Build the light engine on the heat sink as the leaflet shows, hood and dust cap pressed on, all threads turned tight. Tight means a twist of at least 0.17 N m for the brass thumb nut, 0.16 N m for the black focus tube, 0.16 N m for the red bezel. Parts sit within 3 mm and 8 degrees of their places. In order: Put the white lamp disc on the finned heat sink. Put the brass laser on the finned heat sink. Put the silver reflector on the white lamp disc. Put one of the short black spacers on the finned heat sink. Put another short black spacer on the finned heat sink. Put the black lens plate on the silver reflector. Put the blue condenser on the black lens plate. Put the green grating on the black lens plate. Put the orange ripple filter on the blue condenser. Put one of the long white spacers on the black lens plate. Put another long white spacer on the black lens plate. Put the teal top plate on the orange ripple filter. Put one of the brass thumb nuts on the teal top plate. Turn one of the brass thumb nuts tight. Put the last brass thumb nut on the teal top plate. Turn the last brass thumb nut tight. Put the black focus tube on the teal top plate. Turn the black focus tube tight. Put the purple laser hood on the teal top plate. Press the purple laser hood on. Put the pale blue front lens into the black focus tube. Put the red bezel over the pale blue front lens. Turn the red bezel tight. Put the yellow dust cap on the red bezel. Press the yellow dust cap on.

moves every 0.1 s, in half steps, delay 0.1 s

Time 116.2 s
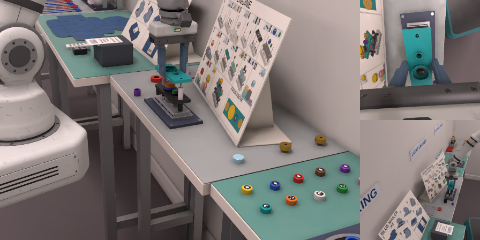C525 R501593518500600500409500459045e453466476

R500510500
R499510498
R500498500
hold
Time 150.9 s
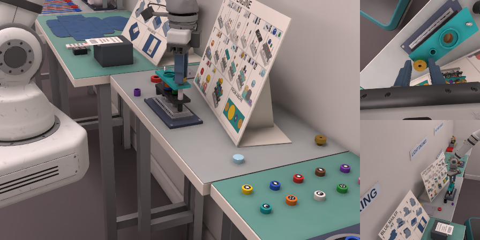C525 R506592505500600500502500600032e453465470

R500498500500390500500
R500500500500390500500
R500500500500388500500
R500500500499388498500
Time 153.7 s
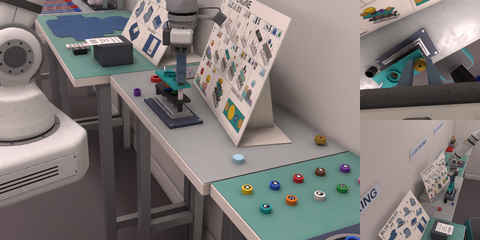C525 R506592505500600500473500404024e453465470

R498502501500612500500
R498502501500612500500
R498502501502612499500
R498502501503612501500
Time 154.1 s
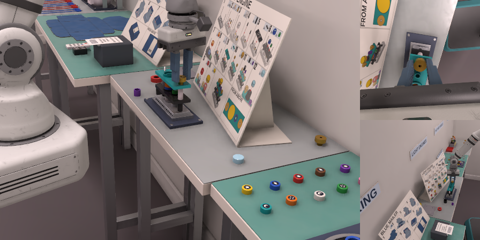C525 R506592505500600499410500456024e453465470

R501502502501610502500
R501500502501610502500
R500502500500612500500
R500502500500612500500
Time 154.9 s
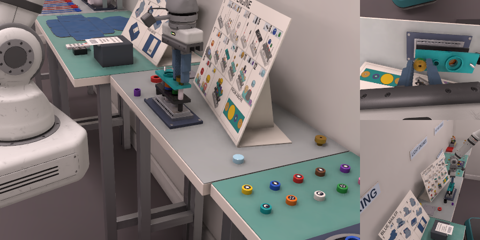C525 R506592505500600500465500594024e453465470

R500500500502612499500
R500500500500612500500
R500500500501612502500
R500500500501612502500
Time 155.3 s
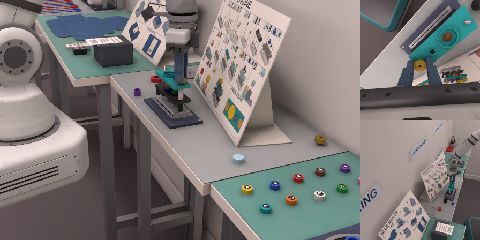C525 R506592505500600500546500589024e453465470

R500500500500606500500
R500500500500580500500
R500500500500552500500
R500500500500540500500
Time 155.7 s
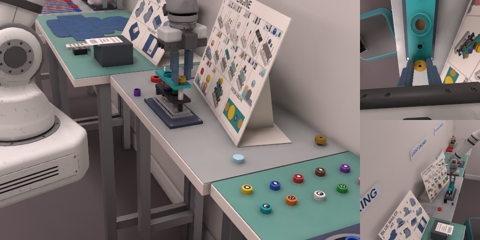C525 R506592505500600500592500540024e453465470

R500500500500538500500
R500500500500536500500
R500500500500540500500
R500500500500568500500
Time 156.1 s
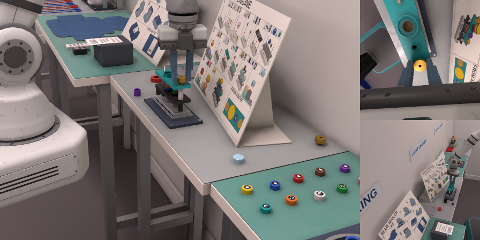C525 R506592505500600500599500513024e453465470

R500500500500596500500
R500500500500608500500
R500500500500602500500
R499500498500564500500
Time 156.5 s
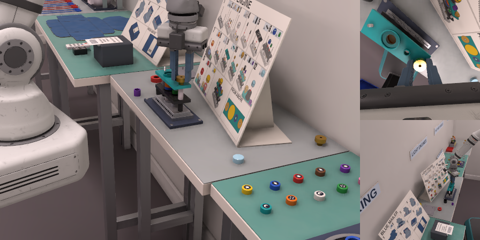C525 R506592505500600500584500446024e453465470

R499500498500524500500
hold
R500500500
R500500500500500500510
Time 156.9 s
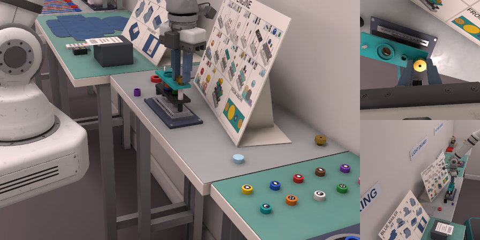C525 R506592505500600500572500431024e453465470

R500500500500500500508
hold
hold
R500500500500492500500
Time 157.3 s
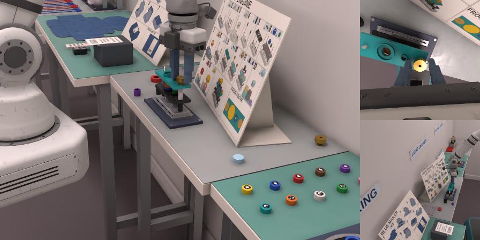C525 R506593505500600500572500431032e453465470

R500500500500454500500
R500500500500414500500
R500500500500394500500
R500500500500390500500
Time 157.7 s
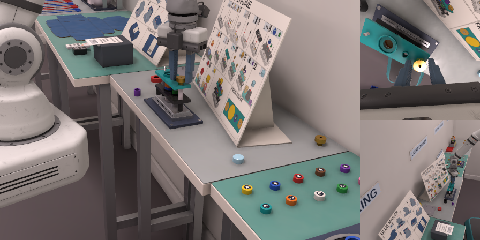C525 R506593505500600500595500468032e453465470

R500500500500390500500
R500498500500392500500
R500498500500392500500
R500500500500390500500
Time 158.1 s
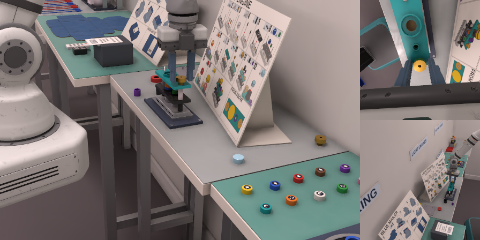C525 R506592505500600500588500547032e453465470

R500500500500390500500
R500500500500390500500
R500500500500392500500
R500500500500392500500
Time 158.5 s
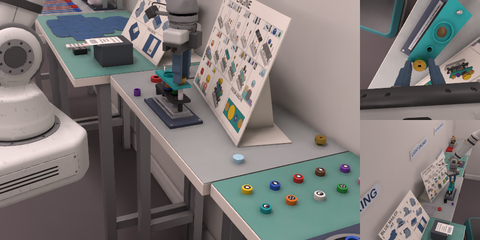C525 R506593505500600500525500597032e453465470

R500500500500390500500
R499498498499398498500
R499498498499436498500
R498500501500476500500
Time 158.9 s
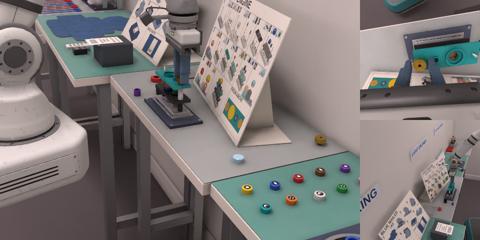C525 R506592505500600500452500588032e453465470

hold
R500500500500502500483
R500498500500502500500
hold
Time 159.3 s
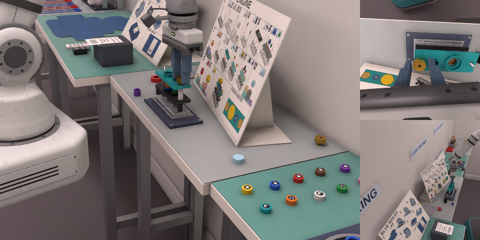C525 R506592505500600500449500586029e453465470

R500500500
hold
hold
R500500500500506500500
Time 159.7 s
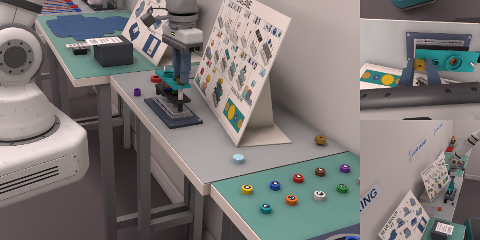C525 R506592505500600500449500586023e453465470

R500500500500540500490
R500502500500578500500
R500502500500594500500
R500502500500596500500
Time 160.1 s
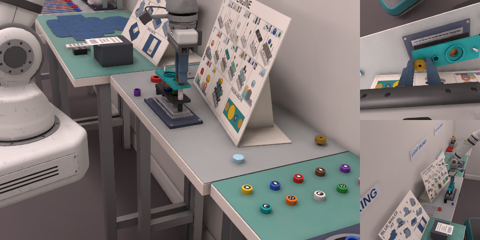C525 R506592505500600500494500600022e453465470

R500502500500598500500
R500502500500598500500
R500502500500598500500
R500502500502594499500
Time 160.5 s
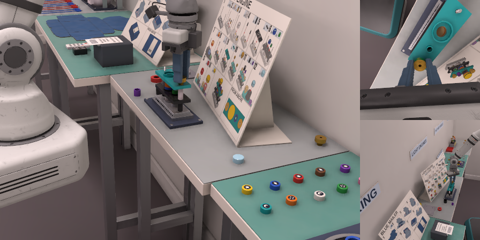C525 R506592505500600500562500578022e453465470

R500502500502574499500
R500502500500554500500
R500502500500544500500
R500502500502542499500
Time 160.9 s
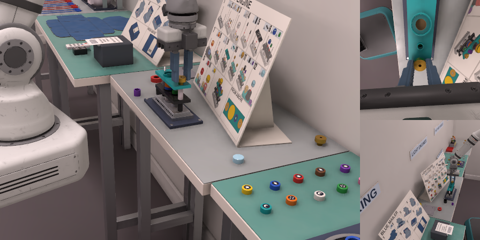C525 R506592505500600499590500543022e453465470

R500502500502542499500
R500502500500540500500
R500502500500532500500
R500502500500522500500
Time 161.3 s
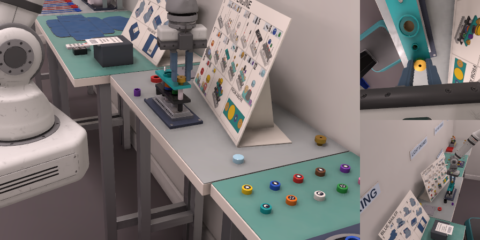C525 R506592505500600500599500517022e453465470

R500502500500516500500
R500502500500514500500
R500502500500516500500
R500502500500516500500
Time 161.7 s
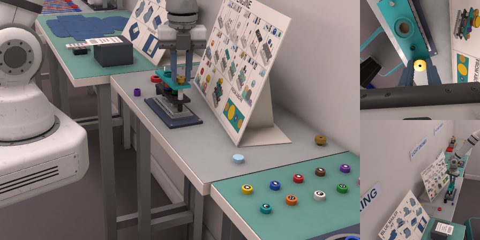C525 R506592505500600500600500506022e453465470

hold
hold
R500502500502502499511
hold
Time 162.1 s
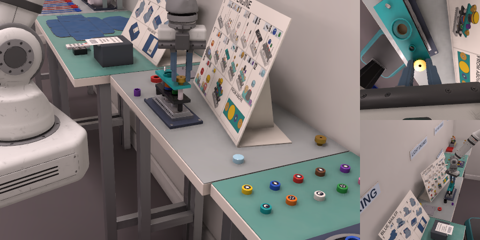C525 R506592505500600500600500503022e453465470

hold
R500500500
hold
hold
R502484496498496501500
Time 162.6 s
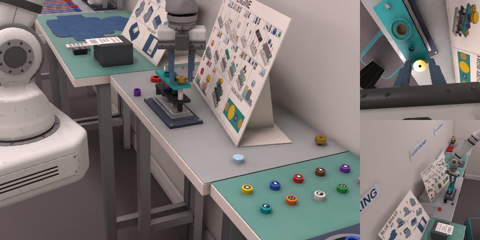C525 R506593505500600500600500502033e453465470

R507472488498490501500
R519472471497478499500
R533480452494462499503
R548492432491446497500
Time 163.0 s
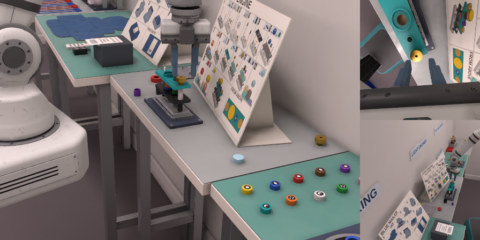C525 R510587499501600498598500519033e451464467

R557500420489434495500
R562506413489430495500
R563508412488428493500
R565510413490428492500
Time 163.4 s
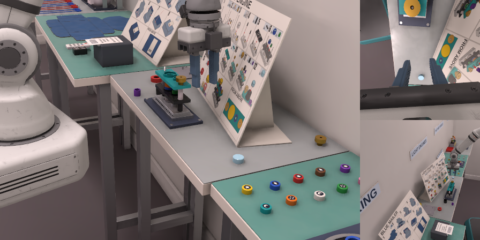C525 R523588480507599492576500565036e456464462

R566510415492428491500
R570510417492428488500
R572510420494428487500
R578514430496428486500
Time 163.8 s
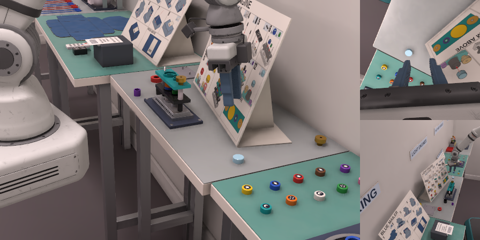C525 R537591462518598494532500595036e462466456

R588518441497428488500
R597520461498430489500
R600524481499432491500
R598528506500434493500
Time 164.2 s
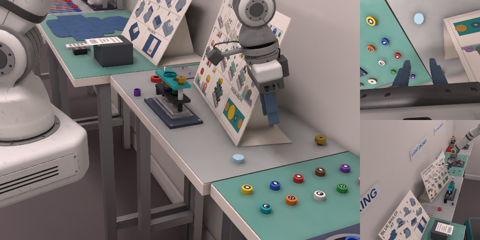C525 R557595453525597505480500598036e475473450

R593528531499438496500
R587528555499442498500
R579528567500444500500
R569530574502448499500
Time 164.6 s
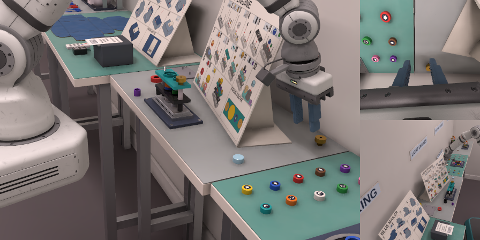C525 R576601463521596516440500580036e492485452

R560532571502452499500
R545534556499464498500
R529534536499478498500
R512524518502490499500
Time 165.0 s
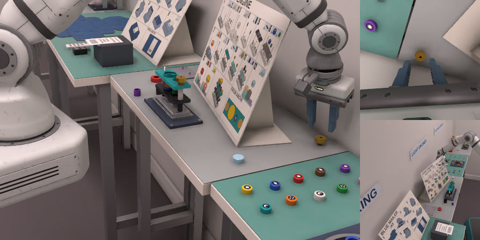C525 R587609475516596521420500560036e502496457

R503514505502496499500
hold
hold
hold
R499512498
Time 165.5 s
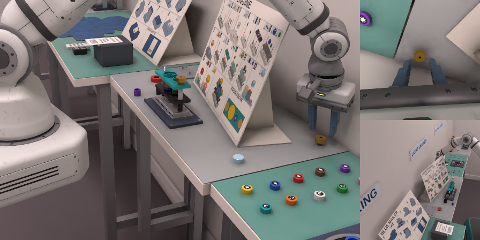C525 R587611476516596522419500559036e503498457

R497526499
R498530501
R500522500
R500512500
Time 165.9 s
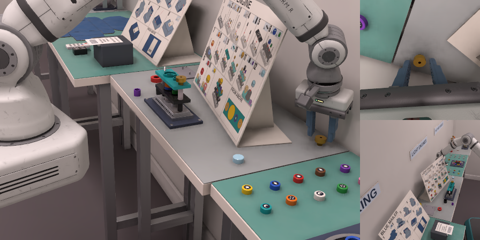C525 R587616476516596522419500559036e505500457

hold
R500500500
R500498500500500500483
hold
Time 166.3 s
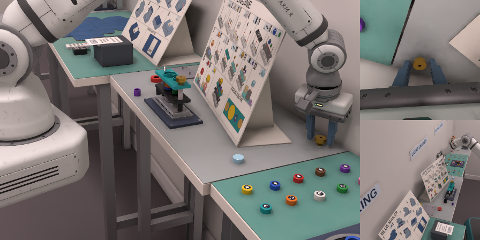C525 R587617476516596522419500559036e505501457

hold
hold
hold
hold
R495484496500496500495
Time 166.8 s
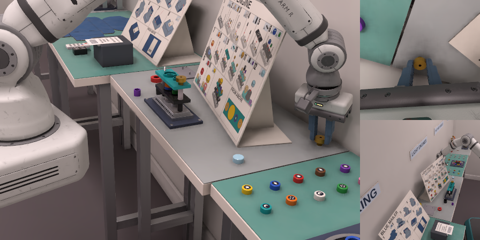C525 R587617476516596522419500559023e505501457

R486468490500490500500
R466456477502478499500
R446454466503464498500
R429454459506454498500
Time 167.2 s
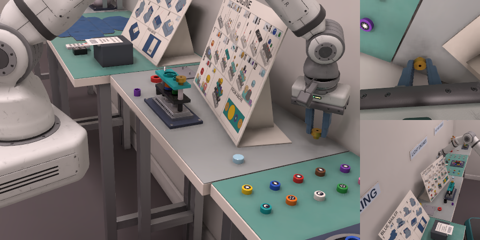C525 R580609471514596526411501545023e499493454

R415458456504448499500
R408460460503446501500
R404462468501446502500
R399462476498448501500
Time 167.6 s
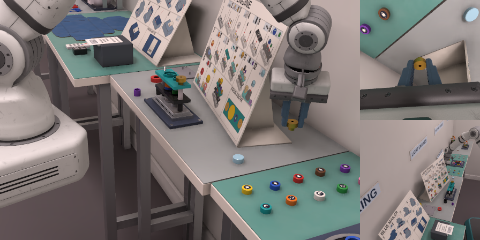C525 R561600463503595532400501507023e489482448

R398464484497448502500
R402464498496448501500
R409468515496448501500
R417472541496446501500
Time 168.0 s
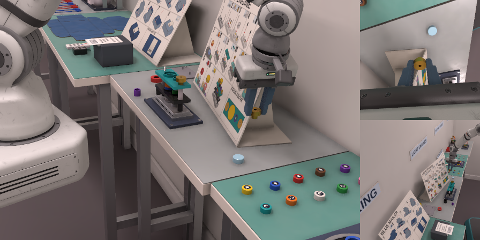C525 R540592463491596528405501469023e475473449

R425476565498442501500
R434478578498442501500
R439480582498442501500
R443482584501444502500
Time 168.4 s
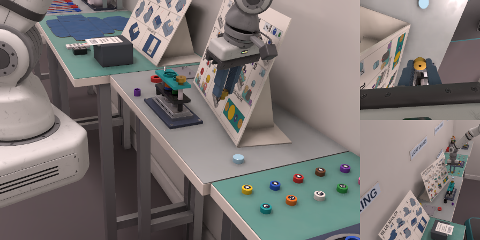C525 R525587478481596520427499432023e467469457

R447484586501444502500
R447484586501444502500
R447484586500444500500
R447486586502444499500
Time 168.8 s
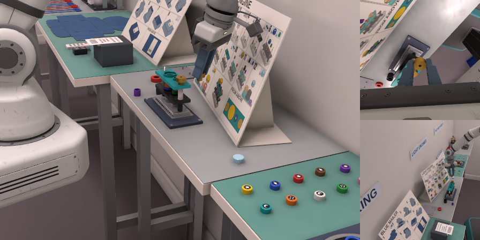C525 R514584497474596510462499408023e462467466

R449490585503444501500
R449494585501444502500
R450498587500444500500
R452502583500448500500
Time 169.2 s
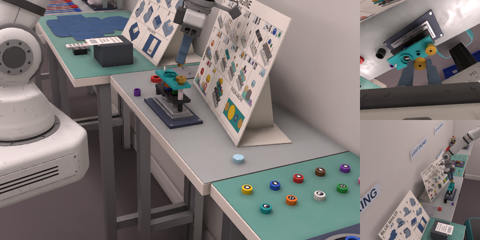C525 R503582517472596498504499400023e458468475

R455508573502452499500
R468518556503464501500
R479524536501476502500
R491522516
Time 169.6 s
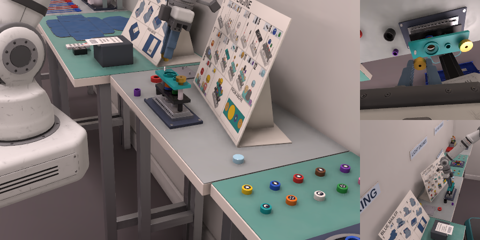C525 R495586529473596491532500405023e458471484

R498512504
R500504500502500499500
hold
hold
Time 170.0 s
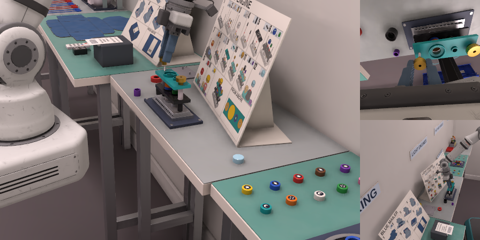C525 R495588530474596491533500406023e458471485

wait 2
R502502499
R502508499
R500510500
R500510500
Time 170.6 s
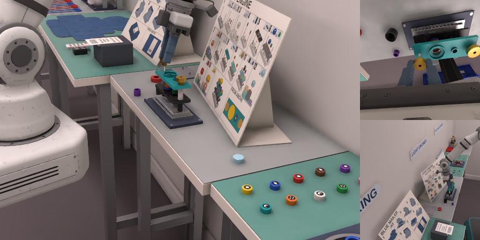C525 R495589530474596491533500406023e459472486

R500510500
R500512500
R500510500
R500506500
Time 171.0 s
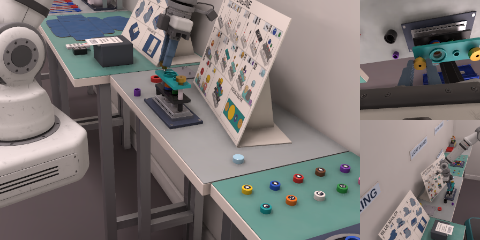C525 R495591530474596491533500406023e460473487

R500500500
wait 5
R499500498500500500510
hold
hold
hold
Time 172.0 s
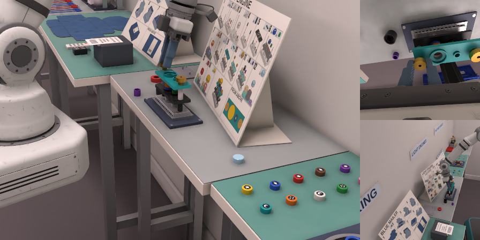C525 R495591530474596491533500406031e460473487

hold
R500500500504500488500
R501500502509500474500
R500498500514500467500
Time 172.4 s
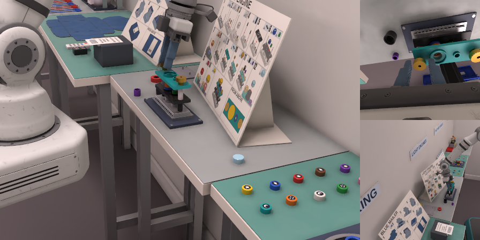C525 R495592530480598493533500406033e457471484

R501500502513498465500
R501500502510468476500
R500500500506434491500
R502500499501444497500
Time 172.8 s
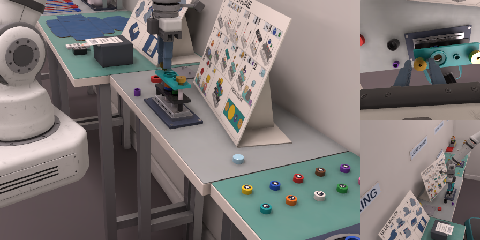C525 R495592530500600500548500413033e450467481

R500500500500476500500
hold
R500500500500500500487
hold
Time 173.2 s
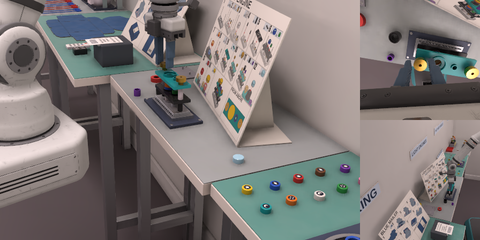C525 R495592530500600500564500423033e450467481

hold
hold
hold
hold
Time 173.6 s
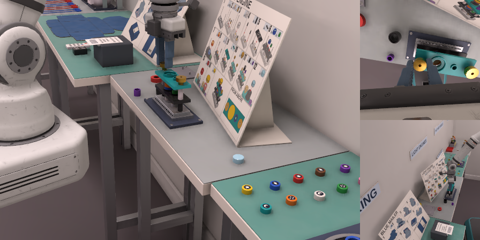C525 R495592530500600500564500423024e450467481

R500500500500504500493
R500500500500536500504
R500500500500576500500
R500500500500600500500
R500500500501604502500
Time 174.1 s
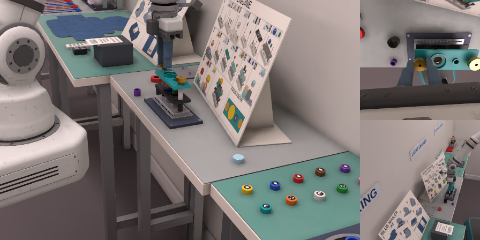C525 R495592530500600500531500405024e450467481

R500500500501604502500
R500500500500606500500
R500500500500606500500
R500500500500606500500
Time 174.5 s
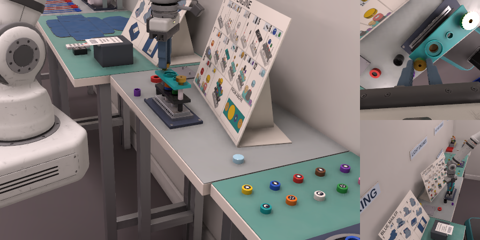C525 R495592530500600500454500411024e450467481

R500500500500606500500
R500500500501604502500
R500500500501604502500
R500500500500606500500
